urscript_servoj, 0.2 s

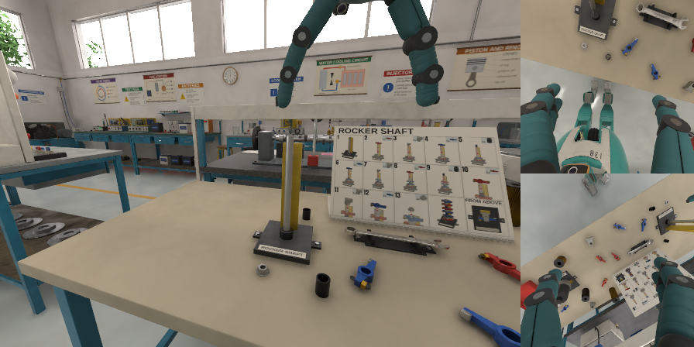R joints 26 122 9 87 130 -104 -39, 338 -457 463, 16 14 -98, 61 77 21, 126, tips 0 -75 146, 12 74 147, -12 74 147. L joints 115 25 -70 76 -75 99 -13, 433 -72 312, 0 0 -100, 0 -100 0, 126, tips 0 75 145, 12 -74 147, -12 -74 147. Torso joints 478. Base. Head 5 15. Camera 201 8 281, 96 8 -26, 9 -100 0
servoj([0.4503, 2.1376, 0.1517, 1.5154, 2.2676, -1.8108, -0.6857]) # right
rq_move(0) # right
set_thumb([0.000, -0.075, 0.146]) # right
set_index([0.012, 0.074, 0.147]) # right
set_middle([-0.012, 0.074, 0.147]) # right
servoj([2.0050, 0.4397, -1.2162, 1.3256, -1.3065, 1.7206, -0.2226]) # left
rq_move(0) # left
set_thumb([0.000, 0.075, 0.145]) # left
set_index([0.012, -0.074, 0.147]) # left
set_middle([-0.012, -0.074, 0.147]) # left
set_torso([0.478])
set_base([0.000, 0.000, 0.0000])
set_head([0.0858, 0.2600])

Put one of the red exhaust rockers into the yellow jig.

servoj([0.5544, 2.0394, 0.0305, 1.4260, 2.1861, -1.8240, -0.4779]) # right
servoj([1.9985, 0.4365, -1.2192, 1.3207, -1.3072, 1.7186, -0.2272]) # left
set_torso([0.480])
